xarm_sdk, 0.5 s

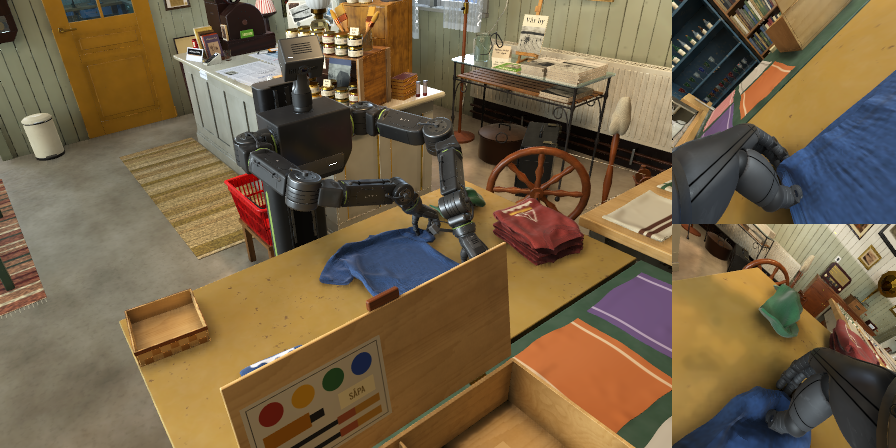R 441 191 14, 0 0 -100, 13 99 0, 25, tips 12 18 104, 17 56 105, 4 55 105, -10 56 102, -23 60 92. L 698 148 13, 0 0 -100, -100 0 0, 24, tips 12 -19 104, 18 -55 106, 4 -56 105, -11 -54 103, -23 -55 91. Base. Camera 1507 -702 888, -75 41 -52, 51 85 -8
right.set_servo_cartesian([440.8, 190.6, 14.3, -179.9, -0.1, 172.7])
right.set_gripper_position(266)
right.move_thumb(12.0, 18.1, 104.0)
right.move_index(17.4, 56.4, 105.2)
right.move_middle(3.7, 55.5, 105.1)
right.move_ring(-10.3, 56.1, 102.1)
right.move_little(-23.2, 60.3, 92.0)
left.set_servo_cartesian([698.5, 148.4, 13.2, -179.8, -0.2, -90.3])
left.set_gripper_position(255)
left.move_thumb(12.1, -18.6, 104.2)
left.move_index(17.8, -55.1, 105.7)
left.move_middle(3.6, -55.7, 105.5)
left.move_ring(-10.9, -53.9, 102.6)
left.move_little(-22.8, -55.3, 91.4)
base.move(0.0, 0.0, 0.0)

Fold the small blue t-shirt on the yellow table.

right.set_servo_cartesian([440.4, 182.8, 11.6, -180.0, -0.1, 172.7])
right.set_gripper_position(111)
right.move_thumb(12.2, 24.7, 104.7)
right.move_index(17.4, 47.6, 105.3)
right.move_middle(3.7, 45.8, 105.2)
right.move_ring(-10.3, 46.4, 102.1)
right.move_little(-23.3, 49.5, 92.0)
left.set_servo_cartesian([690.7, 148.4, 10.8, -179.8, -0.2, -90.3])
left.set_gripper_position(36)
left.move_thumb(12.4, -28.8, 104.8)
left.move_index(17.8, -42.2, 105.8)
left.move_middle(3.6, -45.5, 105.4)
left.move_ring(-11.0, -43.1, 102.2)
left.move_little(-22.8, -47.3, 91.4)
base.move(-0.2, 0.2, 0.0)
